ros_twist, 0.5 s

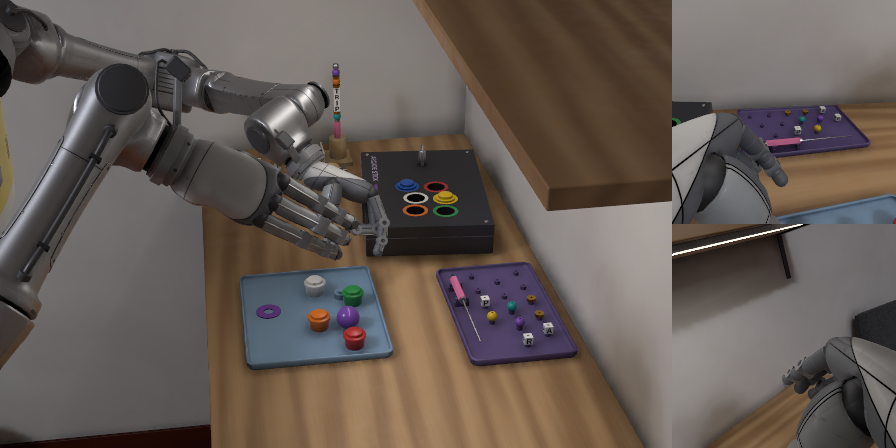R 534 -350 1123, 60 45 -66, 61 -79 2, 104, tips 9 -10 133, 25 112 135, 7 113 135, -11 113 131. L 629 59 841, 3 -63 -78, -100 -7 2, 29, tips 13 -19 134, 16 -82 135, 7 -47 80, -11 -43 71. Base. Camera 488 -1433 1680, 6 88 -47, 100 -9 -2

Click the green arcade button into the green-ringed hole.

right_twist: {linear: {x: 0.000, y: -0.001, z: 0.000}, angular: {x: 0.00, y: 0.00, z: 0.00}}
right_gripper: {position: 0.104}
right_thumb: {thumb_x: 0.000, thumb_y: 0.000, thumb_z: 0.000}
right_index: {index_x: 0.000, index_y: 0.000, index_z: 0.000}
right_middle: {middle_x: 0.000, middle_y: 0.000, middle_z: 0.000}
right_ring: {ring_x: 0.000, ring_y: 0.000, ring_z: 0.000}
left_twist: {linear: {x: -0.021, y: -0.028, z: -0.048}, angular: {x: 0.00, y: 0.00, z: 0.00}}
left_gripper: {position: 0.029}
left_thumb: {thumb_x: 0.000, thumb_y: 0.000, thumb_z: 0.000}
left_index: {index_x: 0.000, index_y: 0.000, index_z: 0.000}
left_middle: {middle_x: 0.000, middle_y: 0.000, middle_z: 0.000}
left_ring: {ring_x: 0.000, ring_y: 0.000, ring_z: 0.000}
cmd_vel: {linear: {x: 0.000, y: 0.000}, angular: {z: 0.000}}
